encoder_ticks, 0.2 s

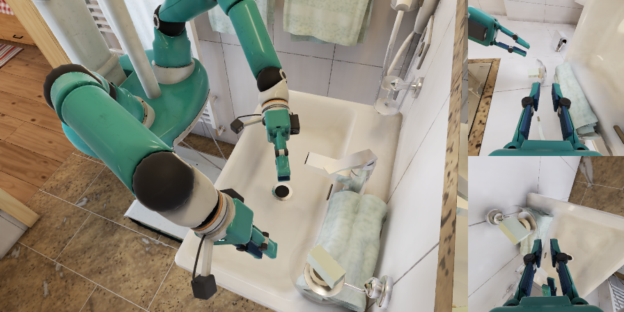R joints 20 37 49 0 65 51, 646 -434 292, 45 14 -88, -86 -20 -47, 16. L joints -28 60 79 114 30 -56, 621 -253 258, 42 -87 -23, -8 22 -97, 22. Torso joints 493. Camera 736 -598 797, -34 51 -79, 90 41 -12
2279,2474,2601,2046,2793,2632,16,1731,2726,2948,3340,2389,1406,22,493

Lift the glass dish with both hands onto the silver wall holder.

2286,2428,2651,2050,2791,2625,16,1731,2709,2981,3362,2394,1381,22,492
